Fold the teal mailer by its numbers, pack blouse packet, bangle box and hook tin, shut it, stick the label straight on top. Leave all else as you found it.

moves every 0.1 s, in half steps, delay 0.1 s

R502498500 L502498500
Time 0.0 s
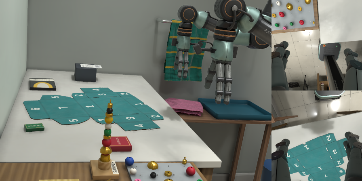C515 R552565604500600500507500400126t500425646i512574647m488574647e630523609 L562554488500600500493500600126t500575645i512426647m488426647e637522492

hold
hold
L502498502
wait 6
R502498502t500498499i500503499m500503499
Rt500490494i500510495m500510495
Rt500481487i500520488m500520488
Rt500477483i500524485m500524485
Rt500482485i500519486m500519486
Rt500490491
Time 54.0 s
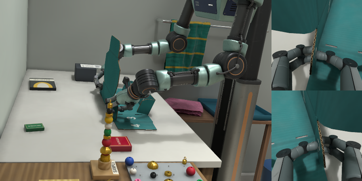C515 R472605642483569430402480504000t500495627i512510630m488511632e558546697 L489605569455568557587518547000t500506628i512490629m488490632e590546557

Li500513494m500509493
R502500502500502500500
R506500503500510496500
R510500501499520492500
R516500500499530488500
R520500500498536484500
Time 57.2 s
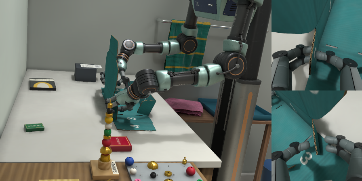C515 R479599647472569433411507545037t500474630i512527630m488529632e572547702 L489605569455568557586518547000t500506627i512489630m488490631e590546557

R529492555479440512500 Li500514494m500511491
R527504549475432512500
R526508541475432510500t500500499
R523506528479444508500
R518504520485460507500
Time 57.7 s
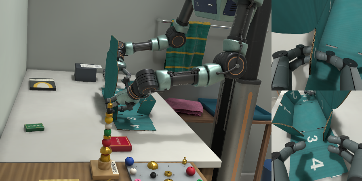C515 R487598660508552415400501492046t500468630i512530630m488531630e559542716 L489605569455569557586518547000t500506627i512489630m488490631e590546557

R513502509494478503500
R506498503
hold
hold
R502500500500500500500t500499500i500502501m500501501
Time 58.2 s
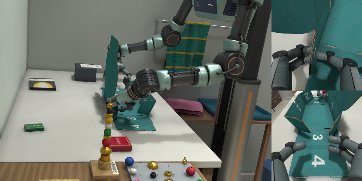C515 R489599662518549415402499478045t500468630i512530630m488531630e552541714 L489605569455568557586519547000t500506627i512489630m488490631e591546557

Rt500487506i500513507m500513507
Rt500463509i500538511m500538511
Rt500443500i500554504m500554504
Rt500448491i500555491m500554491
Rt500468489i500533489m500533489
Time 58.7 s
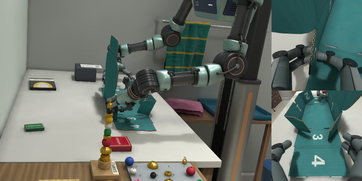C515 R489599662518549415402499478126t500422637i512576641m488576641e552541714 L489605569455568557586519547000t500506627i512489630m488490631e590546557

Rt500484491i500517491m500516491
Ri500507495m500507495
hold
R503500494i500501499
R506506482
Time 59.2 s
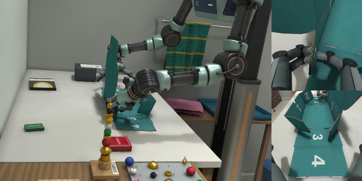C515 R489599662518549415402499478126t500398626i512602629m488601629e552541714 L489605569455568557586519547000t500506627i512489630m488490631e590546557

R507512469
R510520455
R513524445
R516526439
R516522441
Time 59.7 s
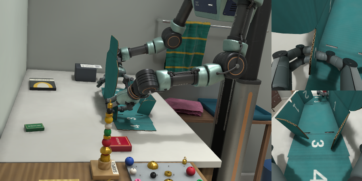C515 R491605650518549415402499478126t500398626i512602629m488601629e553544705 L489605569455568557586519547000t500506627i512489630m488490631e590546557

R515516445 Lt500486490i500513495m500512490
R513512449
R511508453
R506504460
R495500473
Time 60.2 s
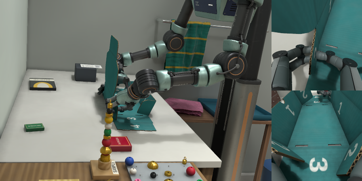C515 R494608637519549415402499478126t500398626i512602629m488601629e554545698 L489605569455568557586519547000t500506628i512489630m488490631e590546557

R489498485
R493498493
R498498498
hold
hold
Ri500493504m500493504 L506498505500492498500t500488491i500511496m500510491
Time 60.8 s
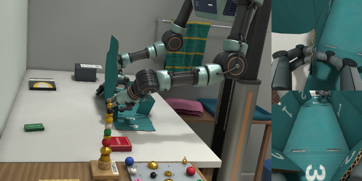C515 R492608634519549415402499478126t500398625i512602629m488601629e553545695 L489605569454568557586519547000t500505628i512489630m488490630e590546557

Ri500487508m500487508 L509500507503482492500t500490492i500510497m500508492
Ri500487508m500487508 L513500511507472489500t500491494i500508498m500507494
Rt500502502i500502499m500501499 L515500513509466487500t500492494i500507498m500506495
Rt500506505i500504498m500503499 L517500516511462487500t500493495m500505496
Rt500509507i500501500m500501500 L515498515513462485500t500494495i500506498m500504496
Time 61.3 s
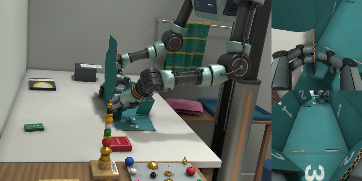C515 R492608634519549415402499478126t500398625i512592635m488590636e552545695 L491605570450569552577509563000t500506628i512489631m488490629e596547560

Ri500496503m500497502 L514498517515464485500
Rt500508506i500493504m500495503 L512500517517464486500t500494496i500507498m500504497
Ri500493504m500496502 L510500519520464484500t500495496
Rt500508506i500492504m500494502 L508498521522466482500m500504498
Rt500510507i500492504m500494503 L506498523522466482500t500495496
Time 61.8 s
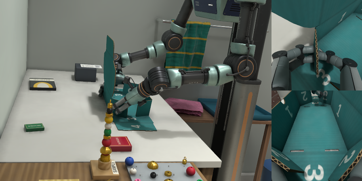C515 R492608635519549415403499478126t500402629i512592636m488589637e552545695 L494605573443569544552490584000t500506628i512489631m488489629e603548566

L504498522522468482500
L502498520522470478500
L500498520520472476500i500506498m500504498
Rt500507505m500499500 L498498518518476480500
L499498514514482483500
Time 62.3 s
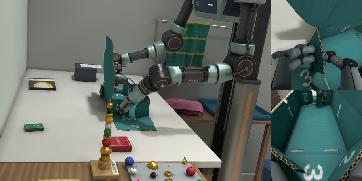C515 R492608635519549415403499478126t500404630i512589637m488583640e552545695 L494604578443572540523467591002t500508629i512488631m488489629e604548572

L501500508509490491500
Ri500494503 L501500506
hold
hold
Rt500507505
L502500502498506502500t500496497i500504500m500502500
